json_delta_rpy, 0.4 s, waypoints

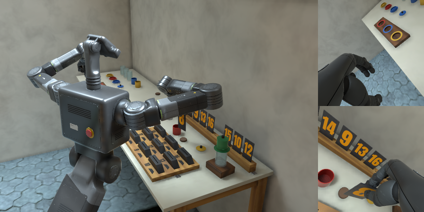R 455 -198 184, 3 -1 -100, 85 -53 3, 0, tips 14 38 125, 24 50 125, 6 54 124, -10 41 58, -21 41 52. L 425 500 290, 0 0 -100, -57 -82 0, 49, tips 15 -15 125, 24 -79 126, 6 -78 125, -10 -40 66, -21 -39 60. Base. Camera -802 -892 850, 76 51 -40, 56 -83 -1

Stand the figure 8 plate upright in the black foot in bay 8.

{"right": {"position": {"x": -49.2, "y": 92.9, "z": 0.4}, "rotation": {"roll": -0.3, "pitch": 0.0, "yaw": 0.2}, "thumb": {"thumb_x": 2.7, "thumb_y": 11.9, "thumb_z": -4.0}, "index": {"index_x": -0.3, "index_y": -1.1, "index_z": -1.0}, "middle": {"middle_x": -0.4, "middle_y": -4.1, "middle_z": -2.2}, "ring": {"ring_x": 0.0, "ring_y": 0.9, "ring_z": -0.8}, "little": {"little_x": 0.2, "little_y": 0.5, "little_z": -0.6}}, "left": {"position": {"x": 0.6, "y": 0.5, "z": -0.4}, "grip": 0.50, "thumb": {"thumb_x": 0.1, "thumb_y": 0.4, "thumb_z": 0.0}, "index": {"index_x": 0.0, "index_y": 0.4, "index_z": 0.0}, "middle": {"middle_x": -0.1, "middle_y": 0.7, "middle_z": -0.1}, "ring": {"ring_x": -0.1, "ring_y": -0.3, "ring_z": -0.7}, "little": {"little_x": 0.3, "little_y": 0.0, "little_z": 0.0}}, "base": {"forward": -0.2, "left": 0.0, "turn_left": 0.0}}
